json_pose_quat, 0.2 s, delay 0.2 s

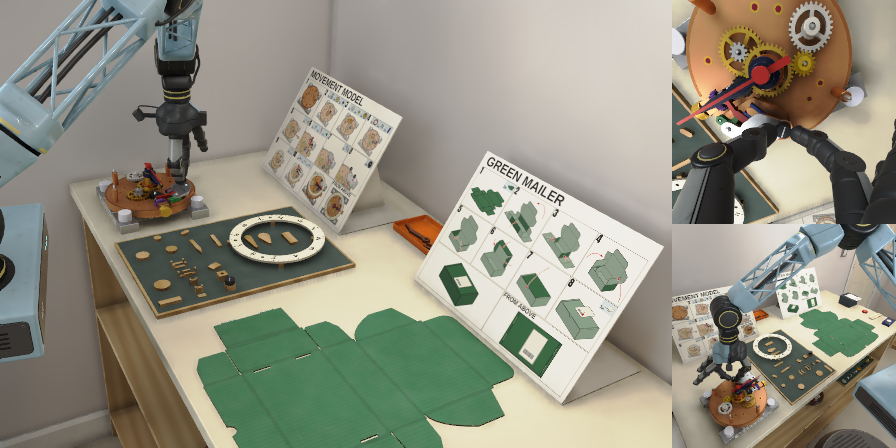R 458 568 86, 0 0 -100, 34 94 0, 14, tips 0 -20 176, 30 125 157, 0 18 179, -30 124 157. Base. Camera 290 -1028 804, 29 83 -47, 95 -31 5
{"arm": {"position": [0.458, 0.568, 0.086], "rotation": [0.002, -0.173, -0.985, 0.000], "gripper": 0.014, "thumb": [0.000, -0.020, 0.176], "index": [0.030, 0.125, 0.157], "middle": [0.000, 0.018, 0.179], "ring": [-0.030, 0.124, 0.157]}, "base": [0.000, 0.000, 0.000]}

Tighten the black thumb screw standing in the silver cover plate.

{"arm": {"position": [0.458, 0.568, 0.085], "rotation": [0.002, -0.507, -0.862, 0.000], "gripper": 0.000, "thumb": [0.000, -0.013, 0.174], "index": [0.030, 0.119, 0.161], "middle": [0.000, 0.009, 0.175], "ring": [-0.030, 0.118, 0.162]}}
